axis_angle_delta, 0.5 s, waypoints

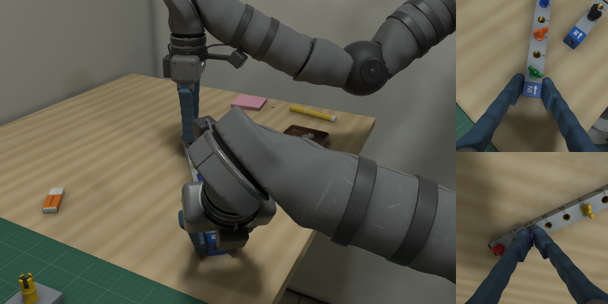R 635 -266 851, 0 0 -100, 26 97 0, 4. L 624 24 820, 2 -59 -81, -100 -4 0, 24. Camera 686 507 1207, -14 -88 -46, -99 15 1

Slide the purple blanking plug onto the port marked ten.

right position: 0.0 -0.1 -0.6; rotation: -0.81 -0.36 -0.46 0.1; gripper: 0.0
left position: 0.0 0.0 0.0; rotation: 0.21 -0.10 -0.97 0.3; gripper: 0.0
